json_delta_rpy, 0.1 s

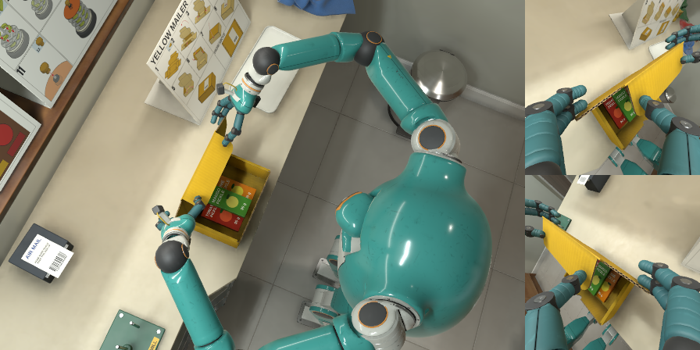R 560 -117 1023, 24 63 -74, 57 -71 -42, 73, tips 0 -46 146, 12 44 147, -12 44 147. L 563 129 1023, 22 -63 -74, -57 -70 42, 74, tips 0 47 145, 12 -44 146, -12 -44 147. Base. Camera 337 452 2390, 5 -34 -94, -92 -38 9

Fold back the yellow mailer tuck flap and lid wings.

{"right": {"position": {"x": -2.9, "y": 0.2, "z": -2.1}, "rotation": {"roll": 2.0, "pitch": 3.4, "yaw": -1.8}, "grip": 0.57}, "left": {"position": {"x": -2.6, "y": 0.4, "z": -2.7}, "rotation": {"roll": -2.1, "pitch": 3.1, "yaw": 1.8}, "grip": 0.57}}
